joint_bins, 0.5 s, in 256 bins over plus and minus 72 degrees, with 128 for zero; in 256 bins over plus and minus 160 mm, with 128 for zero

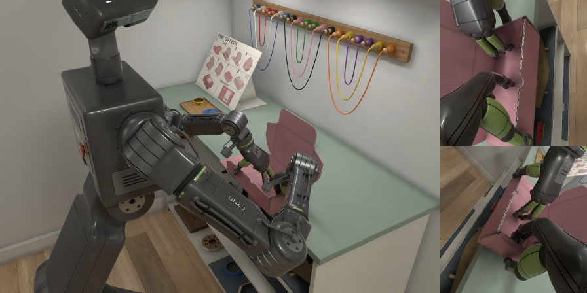R joints 40 40 -53 99 70 -61 -46, 468 -116 853, 21 -4 -98, 11 99 -2, 25, tips 16 30 123, 23 70 125, 6 70 125, -10 41 61, -22 40 56. L joints 40 19 -58 104 30 -88 8, 435 38 852, -1 33 -94, -64 72 26, 96, tips 16 8 123, 23 -102 125, 6 -107 125, -10 -40 66, -22 -39 60. Torso joints 461. Base. Camera -153 -862 1614, 40 76 -51, 88 -48 -2

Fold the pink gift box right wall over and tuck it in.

128 128 128 129 128 128 128 52 128 129 128 128 128 128 128 127 128 128 128 128 128 128 128 127 129 130 133 127 131 129 245 128 128 128 128 127 128 128 128 128 128 128 128 128 128 128 128 128 128 128
